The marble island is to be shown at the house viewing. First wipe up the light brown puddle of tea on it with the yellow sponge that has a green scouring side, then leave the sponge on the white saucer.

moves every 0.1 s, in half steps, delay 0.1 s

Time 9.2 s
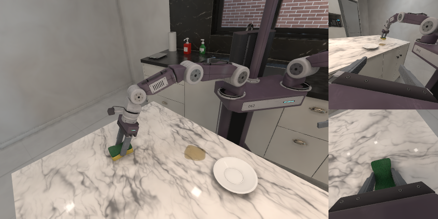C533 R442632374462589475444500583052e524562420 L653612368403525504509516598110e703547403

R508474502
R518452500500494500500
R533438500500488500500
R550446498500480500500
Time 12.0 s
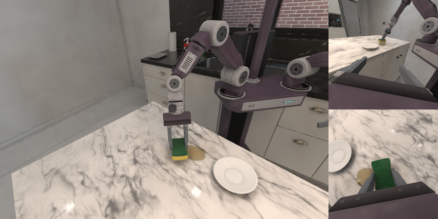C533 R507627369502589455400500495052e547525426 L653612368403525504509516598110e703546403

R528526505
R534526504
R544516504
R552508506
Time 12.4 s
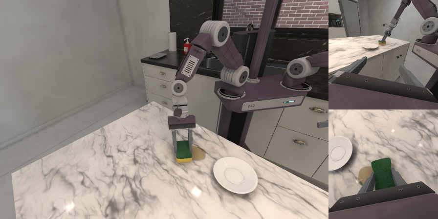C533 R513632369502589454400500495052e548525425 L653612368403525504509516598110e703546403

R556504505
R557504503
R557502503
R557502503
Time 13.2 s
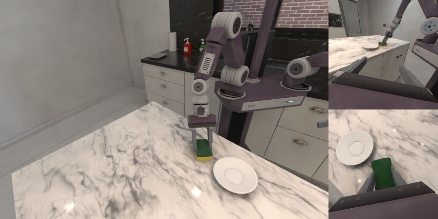C533 R533632370501589454400499495052e559519425 L653612368403525504509516598110e703546403

R531466499
R521448491
R524446469
R532456452502500499500
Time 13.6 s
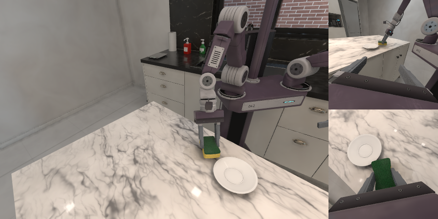C533 R540626369502589455400500495052e565515429 L653612368403525504509516598110e703546403

R528470451
R521482466502500500500
R510492484
hold
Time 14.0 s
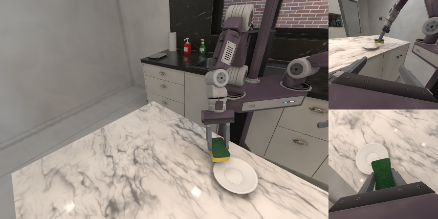C533 R546620359502590457400499495052e570514428 L653612368403525504509516598110e703546403

hold
hold
hold
hold
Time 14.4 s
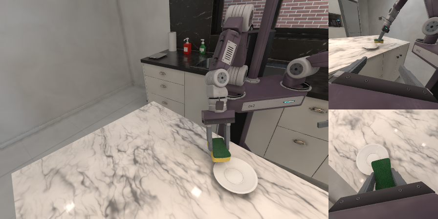C533 R546620359502590456400500495052e570514427 L653612368403525504509516598110e703546403

hold
R500500502
hold
hold
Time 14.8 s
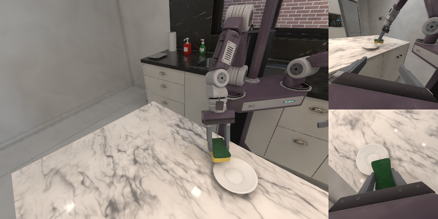C533 R545620359502590456400500495052e570514427 L653612368403525504509516598110e703546403

hold
R506498491
R513498479
R524498459502500500500
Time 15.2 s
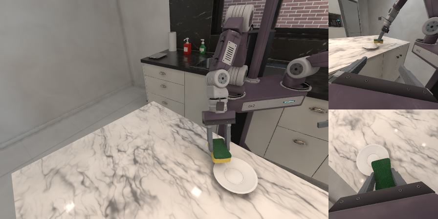C533 R546620358502590456400500495052e570514427 L653612368403525504509516598110e703546403

R534500442
R539506433502500499500
R538512437502500499500
R528526453502500500500
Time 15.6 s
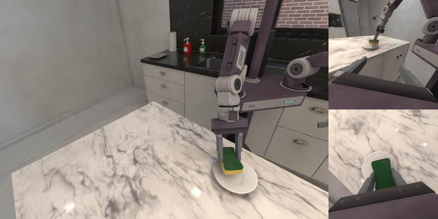C533 R553621345502591459400500495052e571517420 L653612368403525504509516598110e703546403

R517536471
R508534485
R503524495
R502512499
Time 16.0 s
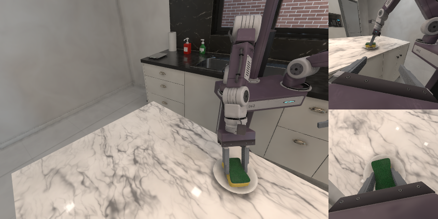C533 R556628340502592460400500495052e571522412 L653612368403525504509516598110e703546403

hold
hold
hold
R500500502500500500539
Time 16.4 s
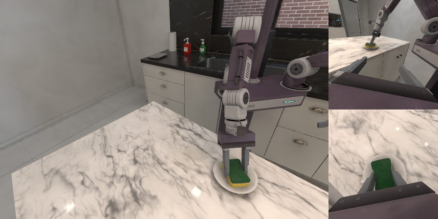C533 R556629339502591459400500495052e571523410 L653612368403525504509516598110e703546403

hold
hold
hold
hold
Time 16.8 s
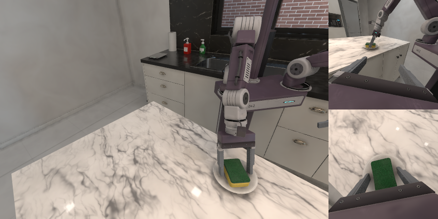C533 R556629339502591459400500495091e571523410 L653612368403525504509516598110e703546403

hold
R501492504
R500482508
R500464518
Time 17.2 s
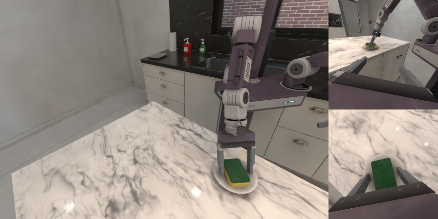C533 R556629340502591459400500495091e571523411 L653612368403525504509516598110e703546403

R501444529
R505426540504500499508
R511418548508500500500
R514420553512500501508
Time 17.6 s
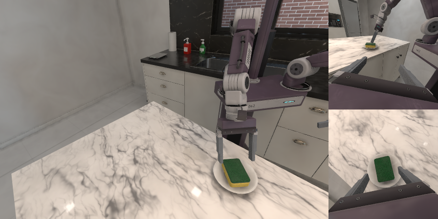C533 R557616346502592461400500495099e574517419 L653612368403525504509516598110e703546403

R518428554514500501500
R516442545512500501503
R513462532508500500500
R508478518506500499500
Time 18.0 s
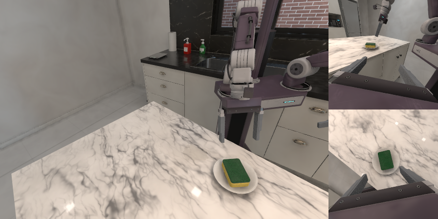C533 R560602356501595468400499495110e579511431 L653612368403525504509516598110e703546403

hold
hold
hold
hold
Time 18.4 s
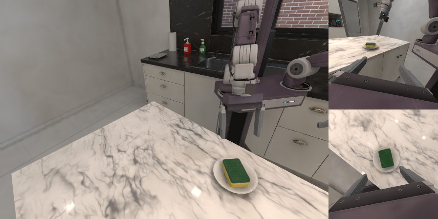C533 R561601357501595470400500495110e580511433 L653612368403525504509516598110e703547403

hold
hold
hold
hold
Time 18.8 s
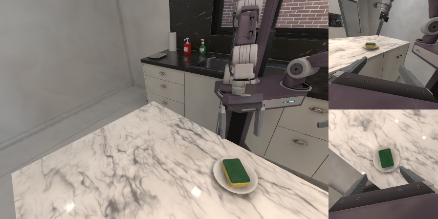C533 R561601357501595470400500495110e580511433 L653612368403525504509516598110e703546403

hold
hold
hold
hold
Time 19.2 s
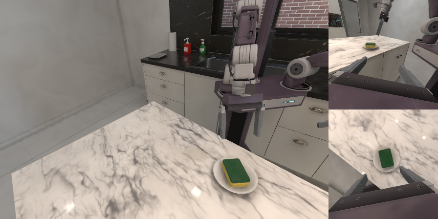C533 R561601357501595470400500495110e580511433 L653612368403525504509516598110e703546403

hold
hold
hold
hold
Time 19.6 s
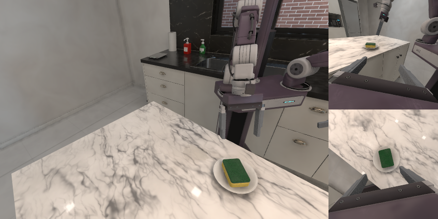C533 R561601357501595470400500495110e580511433 L653612368403525504509516598110e703546403

done
